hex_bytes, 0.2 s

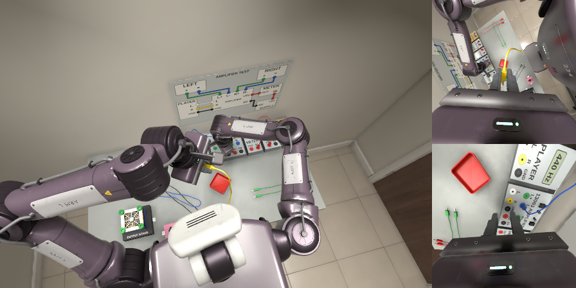R 45 1099 518, 8 99 9, -53 -3 85, 27. L -17 602 238, 39 91 14, -31 27 -91, 11. Base. Camera 2067, 0 89 45, 100 0 0

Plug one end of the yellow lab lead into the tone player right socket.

800800800800800800C1A800800800800800800FFF800800800
